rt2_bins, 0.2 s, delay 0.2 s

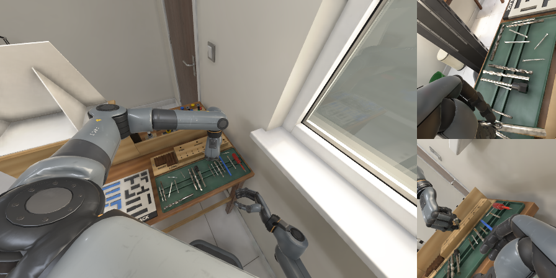R 363 -19 58, -9 98 -17, 99 6 -16, 30, tips 17 23 123, 26 70 125, 6 70 124, -15 70 121. L 507 150 88, 27 -3 -96, 95 19 26, 0, tips 15 -36 122, 24 -55 124, 6 -44 64, -13 -42 57. Base. Head 20 48. Camera 124 27 666, 63 23 -74, 34 -94 0

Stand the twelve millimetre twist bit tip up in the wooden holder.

0 128 128 128 128 128 128 173 128 128 128 128 128 128 128 128 128 128 128 128 152 125 139 87 131 158 255 128 128 128 128 128 128 128 128 128 128 128 128 128 128 128 128 128
